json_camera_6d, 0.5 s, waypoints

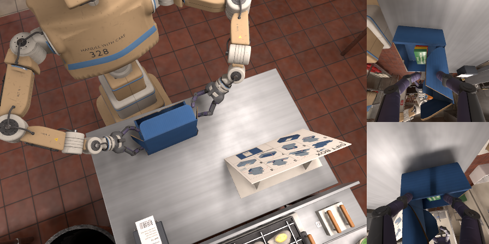R -198 78 1209, 65 -5 76, -23 -96 13, 65, tips 0 -41 146, 0 41 147. L 57 -53 1154, -61 57 55, 52 81 -26, 32, tips 0 26 146, 0 -23 146. Base. Camera 2081, 1 -32 -95
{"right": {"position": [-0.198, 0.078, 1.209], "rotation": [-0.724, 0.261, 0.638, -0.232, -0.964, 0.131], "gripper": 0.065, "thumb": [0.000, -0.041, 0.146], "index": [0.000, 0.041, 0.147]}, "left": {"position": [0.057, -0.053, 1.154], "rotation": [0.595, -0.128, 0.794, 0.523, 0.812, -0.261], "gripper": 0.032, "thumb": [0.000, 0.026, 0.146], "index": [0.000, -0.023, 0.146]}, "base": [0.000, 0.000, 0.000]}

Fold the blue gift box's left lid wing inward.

{"right": {"position": [-0.199, 0.080, 1.220], "rotation": [-0.731, 0.274, 0.625, -0.226, -0.961, 0.158], "gripper": 0.050, "thumb": [0.000, -0.041, 0.146], "index": [0.000, 0.035, 0.148]}, "left": {"position": [0.032, -0.053, 1.154], "rotation": [0.638, -0.044, 0.769, 0.399, 0.872, -0.281], "gripper": 0.036, "thumb": [0.000, 0.028, 0.146], "index": [0.000, -0.024, 0.146]}, "base": [0.000, 0.000, 0.000]}
